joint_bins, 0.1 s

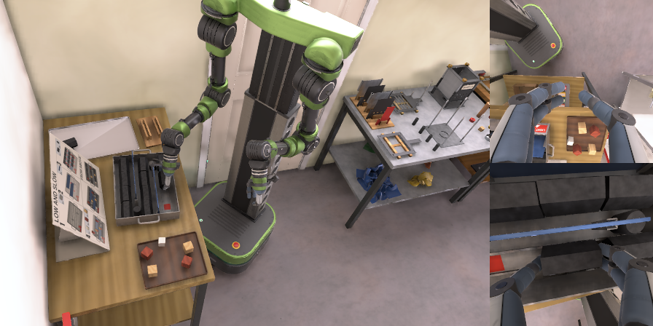R joints -4 -16 110 18 -64 129, 411 -197 40, 4 -21 -98, -67 -73 13, 74, tips 0 -45 145, 12 45 146, -12 45 146. L joints -14 -21 140 -36 -97 -128, 340 222 201, 0 0 -100, 64 77 0, 21, tips 0 20 146, 12 -18 146, -12 -19 147. Torso joints 753. Base. Camera 1219 543 1484, -60 -27 -76, -56 81 16

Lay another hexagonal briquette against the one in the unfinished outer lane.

128 128 128 128 128 128 120 128 128 128 128 128 128 128 128 128 128 128 128 128 128 128 42 128 128 128 128 128 128 128 128 128 128 128 128 128
